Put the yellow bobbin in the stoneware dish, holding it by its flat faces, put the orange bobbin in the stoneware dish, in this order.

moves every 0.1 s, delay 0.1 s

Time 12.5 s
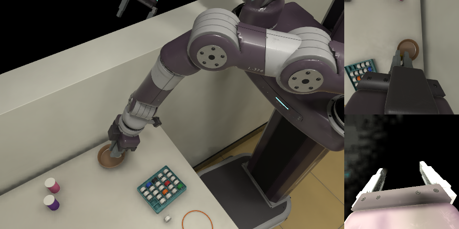C554 R466666473453573451413469538094e514563478 L458694357455589491474496596011e523585353

L478514525497509500500
L488517515
L495515505
hold
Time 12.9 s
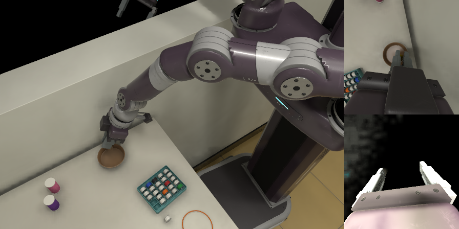C554 R466666473453573451413469538094e514563478 L451700365455589493483500599011e523598357

hold
hold
L500501501
hold
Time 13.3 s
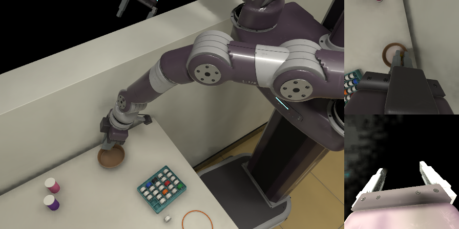C554 R466666473453573451413469538094e514563478 L450701365454588493483499599011e523601357

L500503501
L500508501
L501513501
L500516501
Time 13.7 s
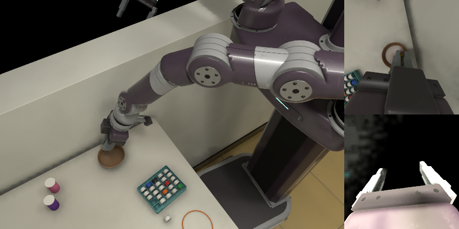C554 R466666473453573451413469538094e514563478 L450703365454589493483500599011e524602357

L500515501
L500511501
L500507501
hold
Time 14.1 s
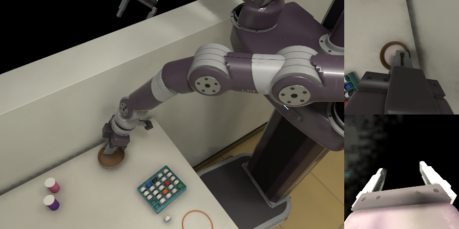C554 R466666473453573451413469538094e514563478 L451708365454589493483500599011e524609357

hold
hold
hold
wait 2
L499500501
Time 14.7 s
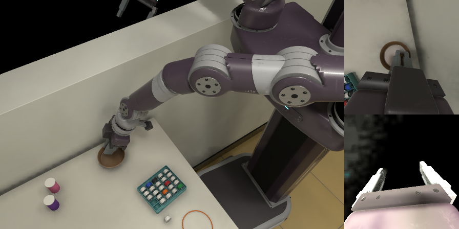C554 R466666473453573451413469538094e514563478 L451708365454588493483500599011e524609357

hold
hold
L500501501
L500501501500500500511
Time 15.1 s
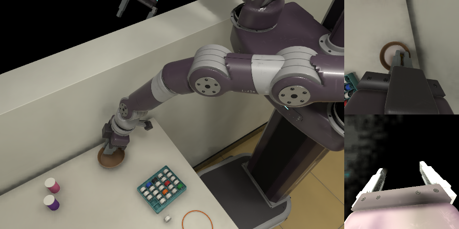C554 R466666473453573451413469538094e514563478 L450708365454588493483500599011e524609357

hold
hold
hold
hold
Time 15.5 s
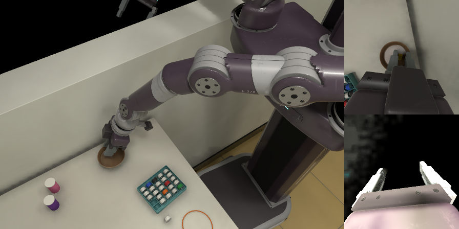C554 R466666473453573451413469538094e514563478 L450709365454589493483499599022e524609357

L500493502
L501486501
L505478496500499500500
L510475488500496499505
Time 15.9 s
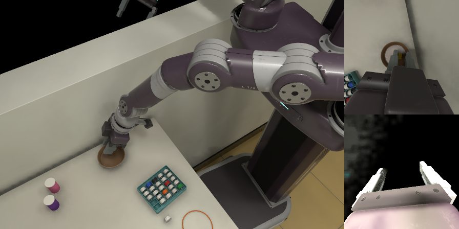C554 R466666473453573451413469538094e514563478 L451706365454588493483499599022e524606357

L521482475500492498500
L532493464501489497500
L538499458501488497500
L540500456501488497500
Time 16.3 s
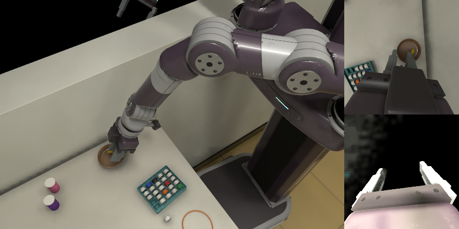C554 R466666473453573451413469538094e514563478 L460698353457590489472498596027e522591353

L540501456501487496500
L540501456501487496500
Re500498498 L540501456501487497500e503487472
L540501456500487497500
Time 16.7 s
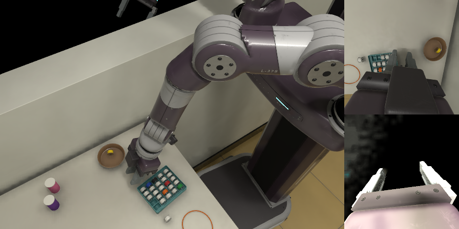C554 R466666473453573451413469538094e514563478 L476699334463592484455498589027e523583344

L539501456500487496500
L539502457501487496500
L534506463501489497500
L529511470500490498500
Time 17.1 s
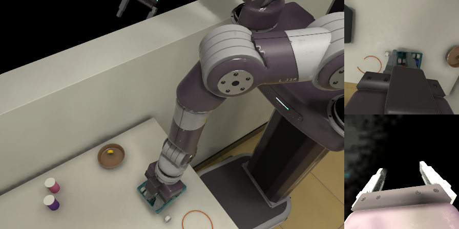C554 R466666473453573451413469538094e514563478 L492699316471593480440499580027e526578331

L517515483
L507516494
L502510499
hold
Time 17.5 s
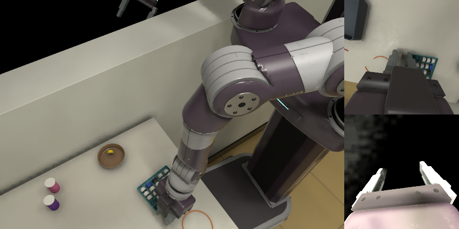C554 R466666473453573451413469538094e514563478 L498705309474594478435500576027e527583325

hold
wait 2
L499503501500500499500
L499507501
L499510501
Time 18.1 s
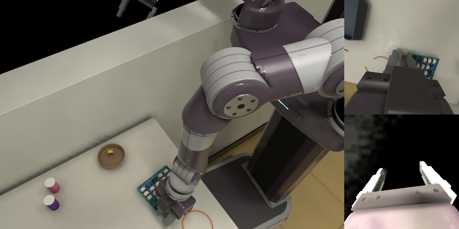C554 R466666473453573451413469538094e514563478 L498706309474594478435500576027e526584325

L500510501
L500509501
L500507501
hold
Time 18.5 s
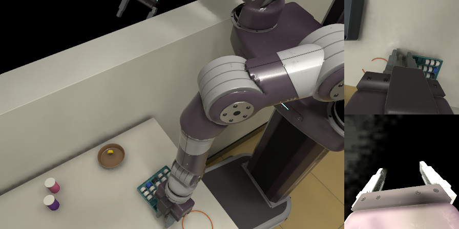C554 R466666473453573451413469538094e514563478 L498710309475594478435500576027e526588325

hold
hold
L500500501500499500483
hold
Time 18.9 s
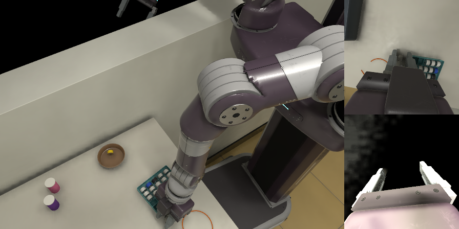C554 R466666473453573451413469538094e514563478 L498711309474594478435500576027e526589325

hold
L500500501500500500497
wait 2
L500496501
L500492501
L500487501
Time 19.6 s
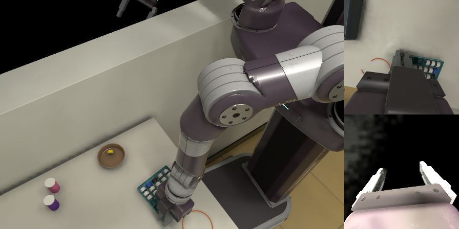C554 R466666473453573451413469538094e514563478 L498711309475594478434500575011e526588325

L499484502
L494483508
L488485515
L483492520
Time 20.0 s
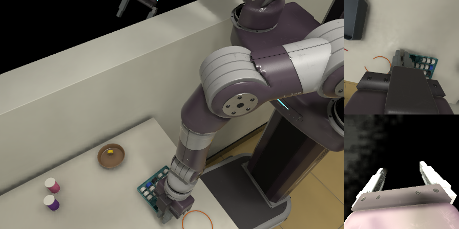C554 R466666473453573451413469538094e514563478 L498705309474594478434500575011e526582326

L482499521
L487505515
L494508508
L498506503
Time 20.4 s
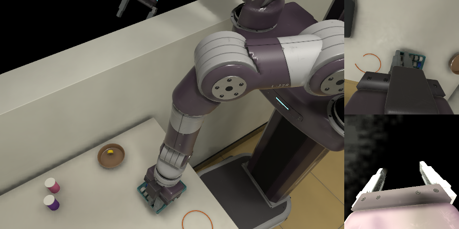C554 R466666473453573451413469538094e514563478 L491703317475594478434500575011e524582332

L499502502
hold
hold
hold
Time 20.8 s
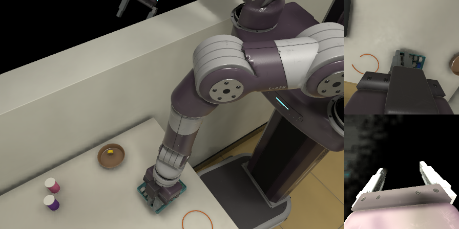C554 R466666473453573451413469538094e514563478 L490705318475594478434500575011e523584332

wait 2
L500501501
L500503502
L500505502
L499506502499501500500
L500506501
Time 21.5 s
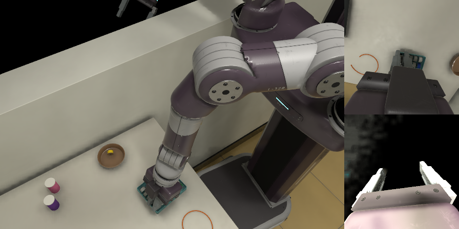C554 R466666473453573451413469538094e514563478 L490706318475594478434500575011e523585332

L500506501
L499505501
L499505501500500501508
L500504501
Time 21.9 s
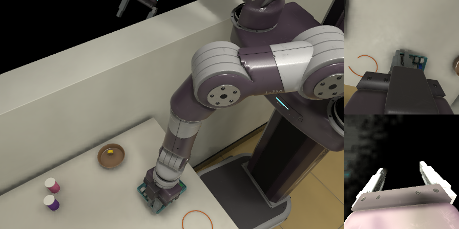C554 R466666473453573451413469538094e514563478 L490708318474594477435500576011e523587333

L500501501500500500500
hold
L500500502
hold
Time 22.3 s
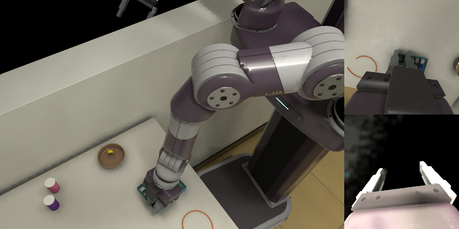C554 R466666473453573451413469538094e514563478 L490709318474594478435500576019e523588332

hold
hold
L500495501
L501491502
L506487506501500502500
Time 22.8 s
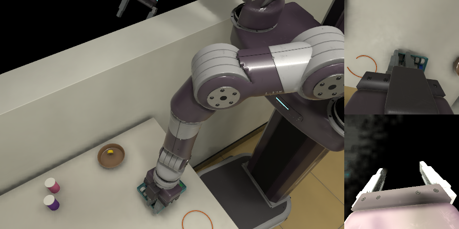C554 R466666473453573451413469538094e514563478 L490709318474594478435500576019e523588333

L512487511503500504500
L517491515504500507500
L520498517505499508500
L516503513504499505500
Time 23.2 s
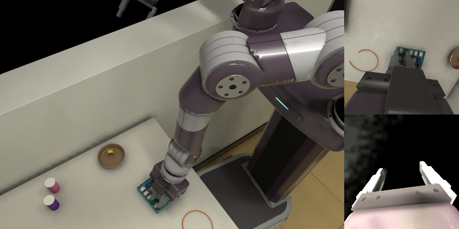C554 R466666473453573451413469538094e514563478 L495704321469593481435494576019e527582334

L509505508
L504504504
hold
hold
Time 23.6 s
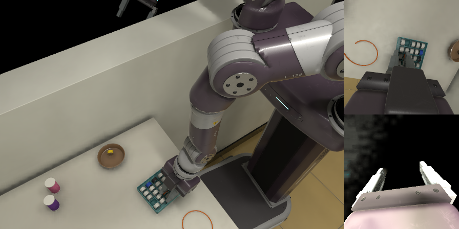C554 R466666473453573451413469538094e514563478 L499705325465592484435488575019e529584335

hold
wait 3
L500504502
L500507502
L500508502
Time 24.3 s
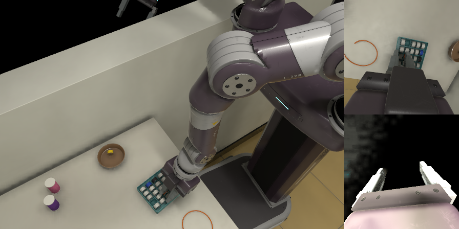C554 R466666473453573451413469538094e514563478 L499706325465592484435488575019e529584335

L500507501500501501500
L500506501
L500505501
hold
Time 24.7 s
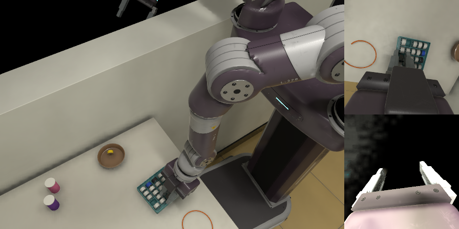C554 R466666473453573451413469538094e514563478 L499709325464592484435488575019e529587335

hold
L500501501500500500491
hold
L500501501500500500497
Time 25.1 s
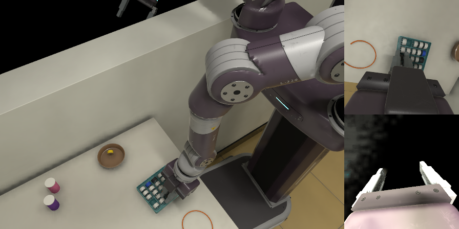C554 R466666473453573451413469538094e514563478 L499709325464592484435487575011e529588335

hold
hold
hold
L500497501
L500492501
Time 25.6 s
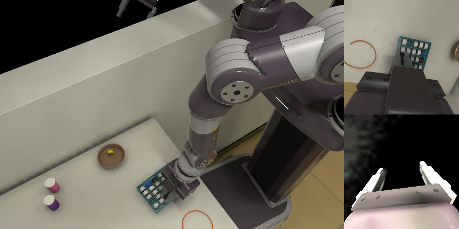C554 R466666473453573451413469538094e514563478 L499709325464592484435487575011e529588335

L500485501
L502482498499500499500
L504485488497500496500
L506493477496500494500
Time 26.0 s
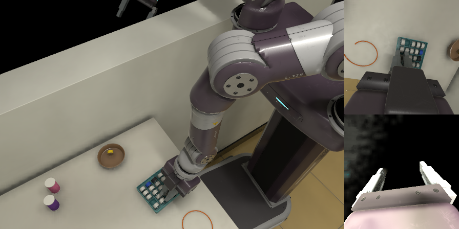C554 R466666473453573451413469538094e514563478 L500704325464592484435488575011e530582335

L506502473495500493500
L506509476495500493500
L504516486
L502519495
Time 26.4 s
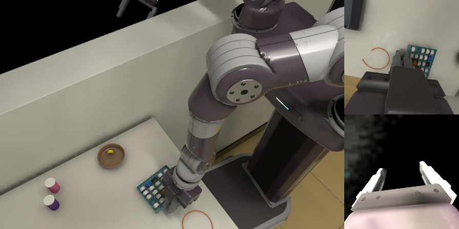C554 R466666473453573451413469538094e514563478 L502704314473594479435498576011e528581329

L501515500
L500510501500499500509
hold
hold
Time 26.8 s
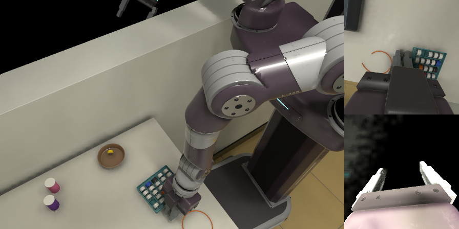C554 R466666473453573451413469538094e514563478 L502710313474594478435500576011e527588328

hold
hold
hold
hold
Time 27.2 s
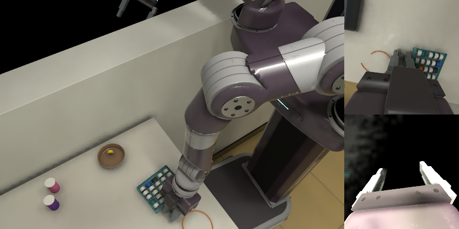C554 R466666473453573451413469538094e514563478 L502711313474594478434500575020e527588328

hold
L500494502
L499487503
L496484512502500503500
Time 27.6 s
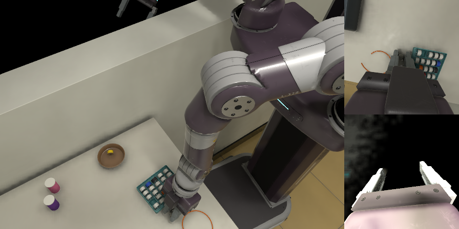C554 R466666473453573451413469538094e514563478 L502710313474594478434500575020e527587328

L492486523505500507500
L489492531508500510500
L488498533509500511500
L490503526507500508500
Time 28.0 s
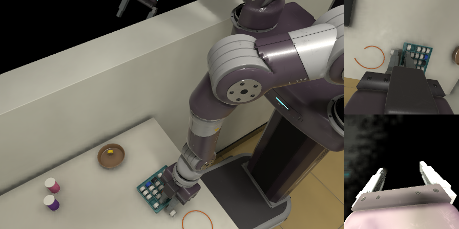C554 R466666473453573451413469538094e514563478 L500704321466593484435489575020e530582332

L494505517504500504500
L498504508
hold
hold
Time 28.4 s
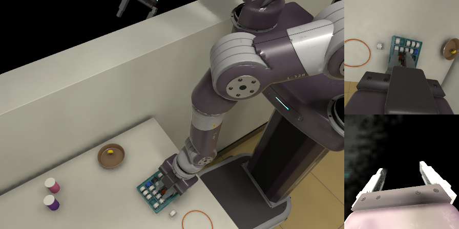C554 R466666473453573451413469538094e514563478 L497705328459591490436480574020e531585335

hold
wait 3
L500504502500501500500
L499507502
L499507501
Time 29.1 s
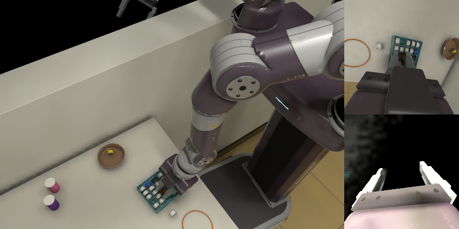C554 R466666473453573451413469538094e514563478 L497706328459591490436479574020e531585335

L499506501500501501500
L500506501
L501505501
hold
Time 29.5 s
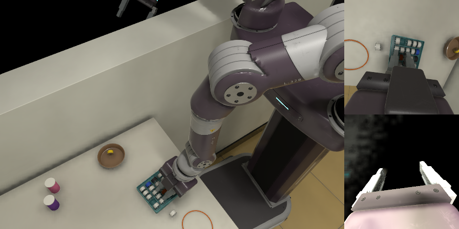C554 R466666473453573451413469538094e514563478 L496709328459591491437479575020e530588335

L500501502
hold
hold
L500500501500500500490
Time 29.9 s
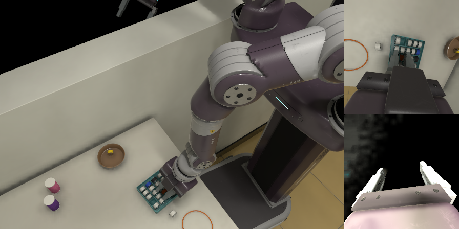C554 R466666473453573451413469538094e514563478 L496710328458590491437479575020e530589335

hold
hold
L500501501500500500497
hold
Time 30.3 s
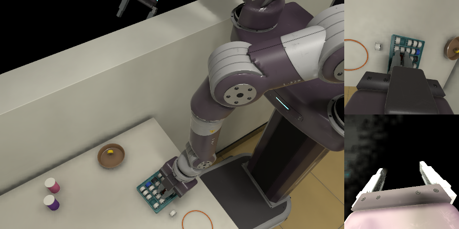C554 R466666473453573451413469538094e514563478 L496710328458590491437479575011e530589335

hold
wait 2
L500496501
L500491501
L500483501
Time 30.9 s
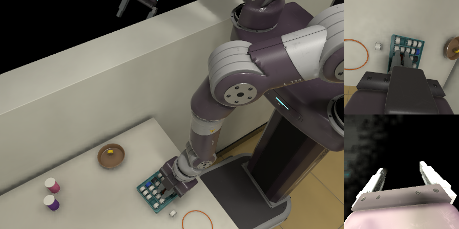C554 R466666473453573451413469538094e514563478 L496708328458591491437479575011e530588335

L500477501
L496471503499500500500
L491471506498502500500
L479480515497507500500
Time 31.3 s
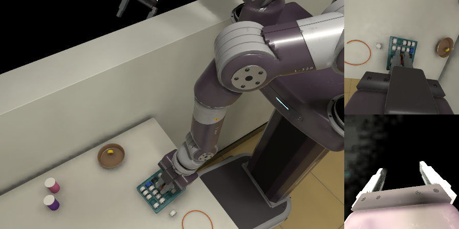C554 R466666473453573451413469538094e514563478 L496698329458590490437479575011e532579335

L466491523495512499500
L457498527493514499500
L454499529493515500500
L453500530493516501500
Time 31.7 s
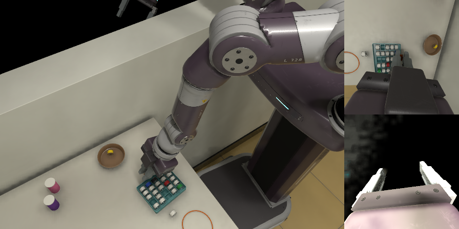C554 R466666473453573451413469538094e514563478 L481694338457590491451486586011e529577341

L455500529493515500500
L460500526494514500500
L465500523495512501500
L468501521495511501500
